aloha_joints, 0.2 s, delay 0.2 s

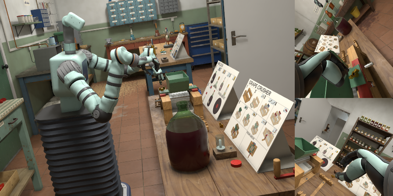R joints 34 39 30 121 101 -117 57, 485 -328 1122, 32 40 -86, 92 8 38, 25, tips 13 20 104, 20 58 105, 5 59 105. L joints 62 27 -34 93 89 -94 11, 539 14 973, 13 4 -99, -33 94 -1, 0, tips 18 -37 68, 14 -41 105, 5 -37 63. Torso joints 247. Base. Camera 416 -1802 1409, 1 96 -27, 99 -6 -15
[1.081, 0.476, -0.589, 1.615, 1.551, -1.645, 0.197, 0.00, 0.018, -0.037, 0.068, 0.014, -0.041, 0.105, 0.005, -0.037, 0.063, 0.597, 0.674, 0.525, 2.112, 1.757, -2.047, 1.001, 0.32, 0.013, 0.020, 0.104, 0.020, 0.058, 0.105, 0.005, 0.059, 0.105, 0.247, 0.000, 0.000, 0.000]

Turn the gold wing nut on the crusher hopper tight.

[1.091, 0.454, -0.568, 1.531, 1.691, -1.647, -0.141, 0.00, 0.018, -0.037, 0.068, 0.015, -0.041, 0.105, 0.005, -0.037, 0.062, 0.597, 0.674, 0.524, 2.112, 1.757, -2.047, 1.002, 0.31, 0.013, 0.020, 0.104, 0.020, 0.058, 0.105, 0.005, 0.059, 0.105, 0.247, 0.000, 0.000, 0.000]
